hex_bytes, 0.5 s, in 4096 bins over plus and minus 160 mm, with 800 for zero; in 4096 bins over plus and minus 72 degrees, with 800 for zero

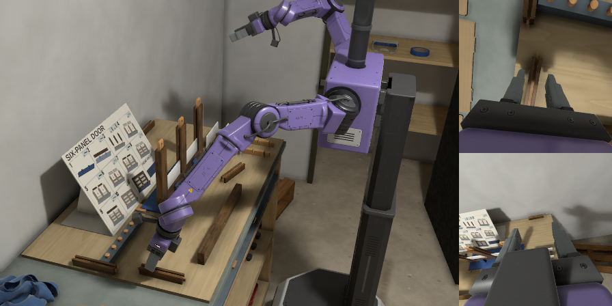R 42 594 1965, -83 49 25, 29 0 96, 60. L -185 1009 1149, -33 94 10, 30 0 95, 40. Base. Camera 1924, 1 49 87, 100 -3 0

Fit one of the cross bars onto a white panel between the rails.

8008008008008008005B57947FE8FF800800800932800800800
